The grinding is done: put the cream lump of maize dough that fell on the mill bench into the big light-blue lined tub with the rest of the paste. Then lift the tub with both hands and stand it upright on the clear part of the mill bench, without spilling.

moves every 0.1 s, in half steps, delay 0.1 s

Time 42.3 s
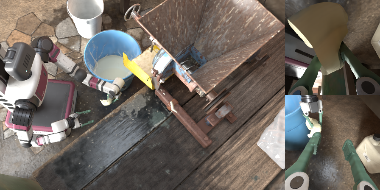C569 R453923370580544542536520409051e359929330 L481958408478595479583507444015e433906431

R500484500e494480508 L500482500e500478500
hold
hold
hold
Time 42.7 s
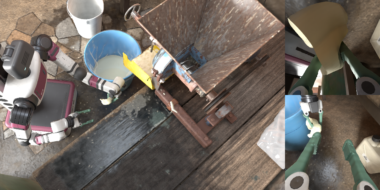C569 R453920370580544542536521409051e358924332 L481956408478595479583507445015e433900431

hold
L503494499499500497500
L503488499497500496500
L504480496495498493500
L507472495489498490500
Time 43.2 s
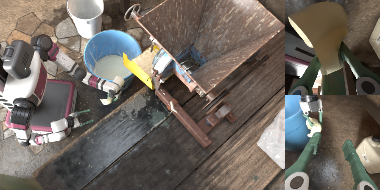C569 R453920370580544542536521409051e358924332 L481955408479595478583505444015e432901431

L509462496485496486500
L510454498482494482500
L507448499481494479500
L506444501480494477500
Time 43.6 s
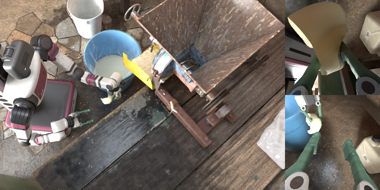C569 R453920370580544542536521409051e358924332 L483947407491594467585490447015e428906433

L504440506479492476500
L501438512478492473500
L500436522480490472500
L497434532482490473500
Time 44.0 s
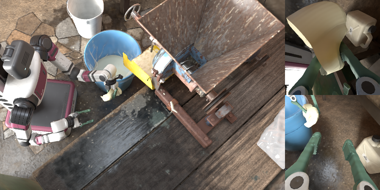C569 R453920370580544542536521409051e358924332 L484935408510587453583466456015e422912436

L495438545486490475500
L495446558489490477500
L496458570496494482500
L498474580502498487500
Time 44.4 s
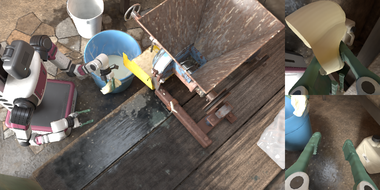C569 R453920370580544542536521409051e358924332 L483921418531578445578446467015e417917446

L502494584507500495500
L504510585508502502500
L509526585508502506500
L510536586509502509500
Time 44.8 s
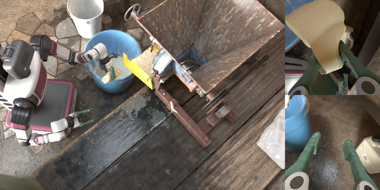C569 R453920370580544542536521409051e358924332 L483920436535578448575444466015e417917469

L509544583508504511500
L508550578505504512500
L506558572504502511500
L504564567503500508500
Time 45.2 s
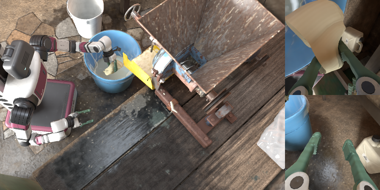C569 R453920370580544542536521409051e358924332 L485930454527583451578452461015e415911486

L499570560503500508500
L496576552503500508500
L494582539504500506500
L491584531504500506500
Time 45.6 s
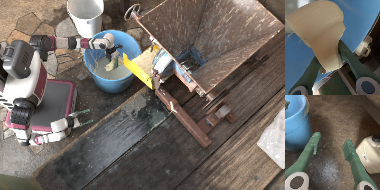C569 R453920370580544542536521409051e358924332 L486945467521585452581458460015e413910490

L487586525504498506500
L485586521504498506500
L483584516504498504500
L482582513505498503500
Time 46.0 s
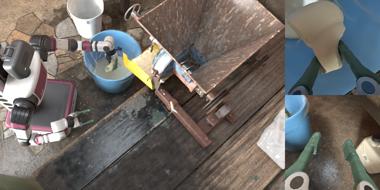C569 R453920370580544542536521409051e358924332 L483965473516587453584463460015e413912487

L479578510505498503500
L479572510505498503500
L480568508505498503500
L479564505506498501500
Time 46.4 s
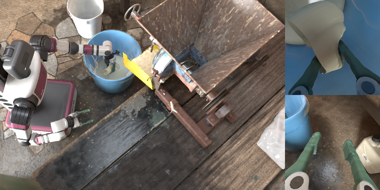C569 R453920370580544542536520409051e358924332 L479983476515588456585466460015e415913482

L479558505508498502500
L478552504508496502500
L481542502
L485534504506498501500
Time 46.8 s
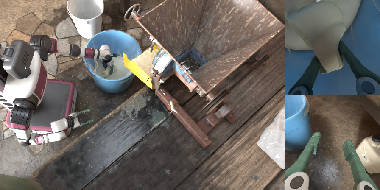C569 R453920370580544542536521409051e358924332 L474996477514590460586469460015e418913478

L490522502
L495512502503500499500
L497504501
hold
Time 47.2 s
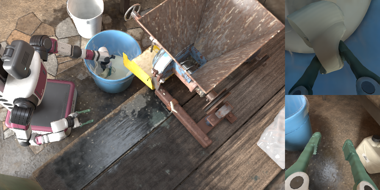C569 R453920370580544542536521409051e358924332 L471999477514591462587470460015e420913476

hold
hold
hold
L502500501502500501540
L502500501502500501540
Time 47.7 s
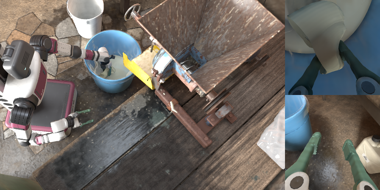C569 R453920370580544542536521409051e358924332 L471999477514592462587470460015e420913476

L500498500500500500540
L499498502500500500540
L501500503500500500540
L502500501501500498540
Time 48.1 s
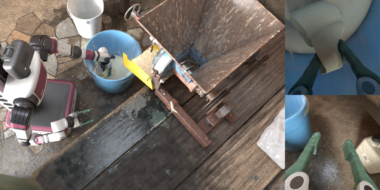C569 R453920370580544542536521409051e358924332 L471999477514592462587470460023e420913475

L500498500501500498535
hold
hold
hold
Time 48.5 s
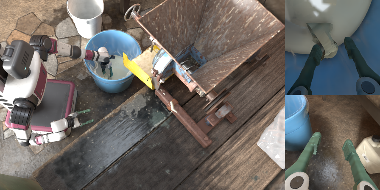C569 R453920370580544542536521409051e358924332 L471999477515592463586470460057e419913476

hold
hold
hold
hold
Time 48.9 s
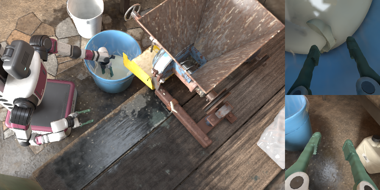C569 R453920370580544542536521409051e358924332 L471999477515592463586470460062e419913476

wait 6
L507490499497500501500
L514476498496500500500
L521452497494502499500
L526434497494502499500
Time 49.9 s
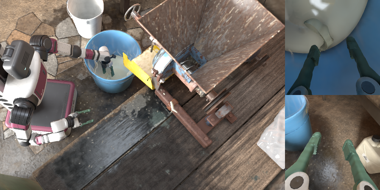C569 R453920370580544542536521409051e358924332 L473998477514591461586469460062e419913476

L530418502496502496500
L528410507502502492500
L519418521512498486500
L510432539522492480496
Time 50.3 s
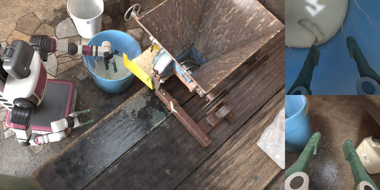C569 R453920370580544542536521409051e358924332 L479980478518590461584465459062e413914482

L502442555530486472500
L494444564538482465494
L490440569540478460500
L488432572543478459495
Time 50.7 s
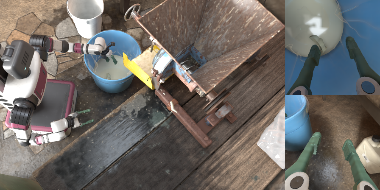C569 R453920370580544542536521409051e358924332 L479967490542590487580457459056e398918487

L484428575543478459500
L480426575543478459500
L478420574543478459500
L476418573545480460496
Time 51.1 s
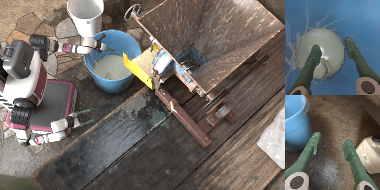C569 R453920370580544542536521409051e358924332 L475951506566572522573447456054e380920489

L476420573547486461500
L478422570547492465500
L485434564544504471500
L495448558541516481500
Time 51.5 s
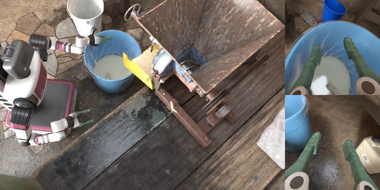C569 R453920370580544542536521409051e358924332 L471933522579540547562445444050e368917492

L509474549536532496500
L518494545529542508500
L520510539520546519500
L520520535511546528500
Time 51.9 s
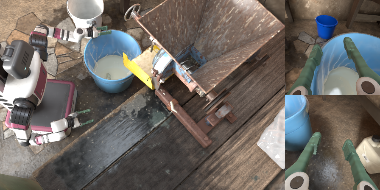C569 R453920370580544542536521409051e358924332 L473929533590529533543461419050e364904507

L519520530505544530500
L512518524502542528500
L506514519500540527500
L503514513497538528500
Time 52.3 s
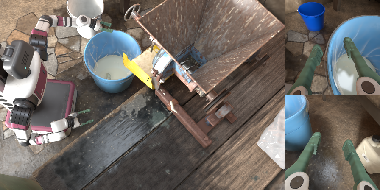C569 R453920370580544542536521409051e358924332 L477933539588548505521471407050e372893517

L500516504495534531500
L498518499498530535500
L493522496497526537500
L489522495498518535500
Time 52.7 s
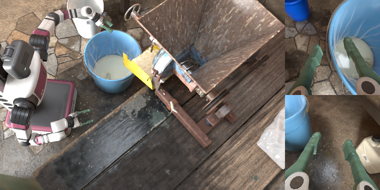C569 R453920370580544542536520409051e358924332 L477937540573567484504473404050e384888520

L491516495500512527500
L495508497500508518500
L499504497
L499502497501500503500
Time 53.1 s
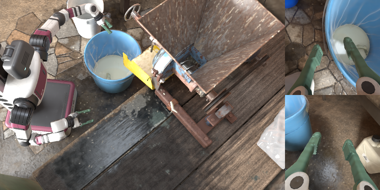C569 R453920370580544542536521409051e358924332 L475940539558578478501472404050e393887519

hold
L500498500
hold
hold
L501508498
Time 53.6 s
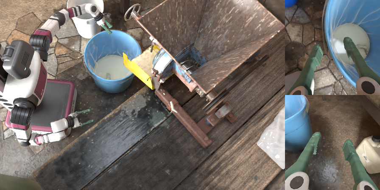C569 R453920370580544542536521409051e358924332 L475940539558578478501472404050e393886520

L501520498500500500496
L504534497
L504544496500500500495
L505548494
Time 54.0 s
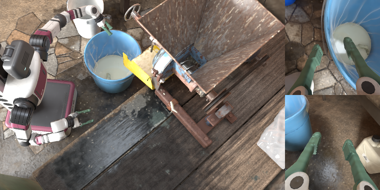C569 R453920370580544542536521409051e358924332 L475946539558578478501472404050e395889518

L506548492
L506544492
L504538496500500500483
L504526497
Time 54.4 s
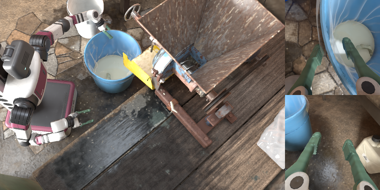C569 R453920370580544542536520409051e358924332 L477956537558578478501472404044e400894513

L504516497
hold
hold
L499500502
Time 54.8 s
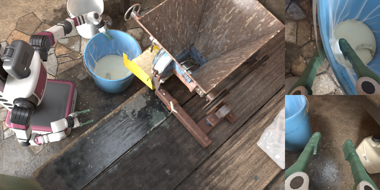C569 R453920370580544542536520409051e358924332 L477959536558578478501472404030e404896511

L499500502500500500470
hold
hold
hold
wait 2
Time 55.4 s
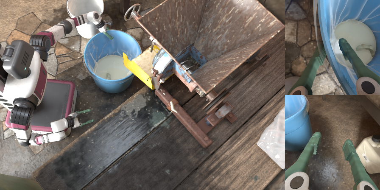C569 R453920370580544542536521409051e358924332 L477959537558578478501472404030e404896511

hold
hold
hold
L499498497500500500500
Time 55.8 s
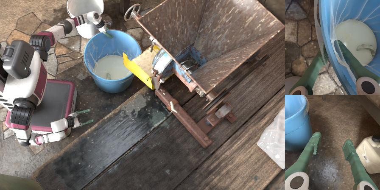C569 R453920370580544542536520409051e358924332 L477959537558578478501472404007e404895511

R498500499
hold
hold
hold
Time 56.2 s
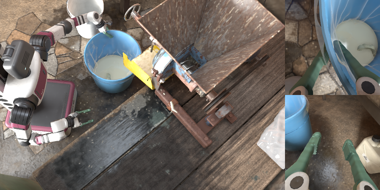C569 R453920370580544542536520409051e358924332 L477959537558578479500474404005e404896511

hold
L501496494
L501496489
L501496485
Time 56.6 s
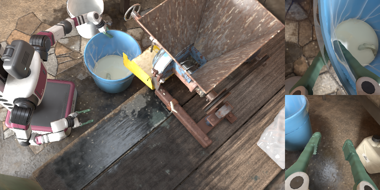C569 R453920370580544542536520409051e358924332 L477959537558579479500474403005e404896511

L504496479
L508496471
R501500498500500500504 L510496462
R502502501 L511496456
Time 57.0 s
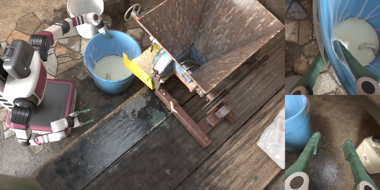C569 R453920370580544542536520409051e358924332 L476959535558579481501475403005e400896512

R505506503501500503500 L514498451
R512512508500500504500 L515498449
R518516514499498506500 L515502445
R521520520500498509500 L513504444
